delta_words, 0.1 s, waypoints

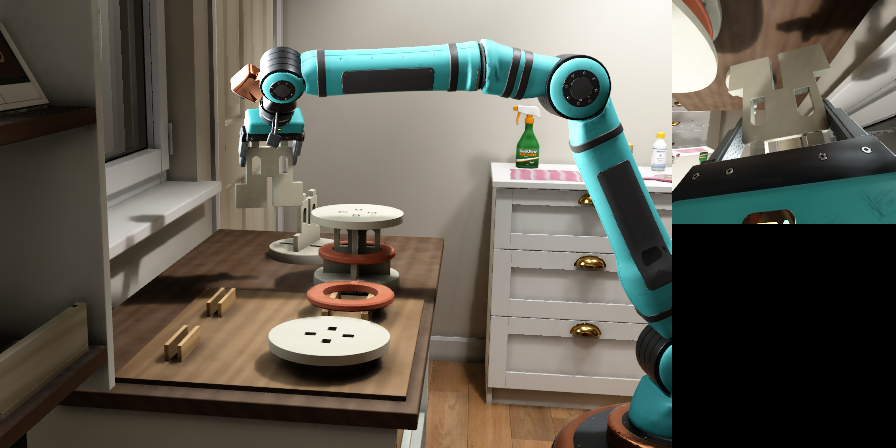R -138 255 1853, -17 79 59, -96 0 -27, 96. Camera 515, 0 21 98, 100 -1 0

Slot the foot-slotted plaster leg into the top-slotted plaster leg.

R right 13 up 3 away 44 cw 7 close 10
